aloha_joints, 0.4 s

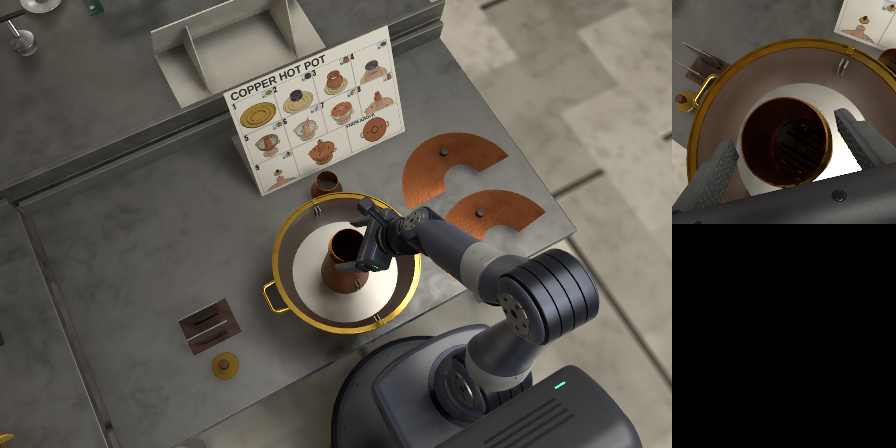R joints 0 12 125 58 29 86, 405 96 1011, 41 42 -81, 71 -70 0, 90. Torso joints 541. Base. Camera 56 339 2195, 32 -19 -93, -45 -89 3
[-0.006, 0.209, 2.179, 1.021, 0.512, 1.500, 0.82, 0.541, 0.000, 0.000, 0.000]

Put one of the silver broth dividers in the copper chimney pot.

[-0.023, 0.137, 2.126, 0.855, 0.579, 1.689, 0.82, 0.541, 0.000, 0.000, 0.000]
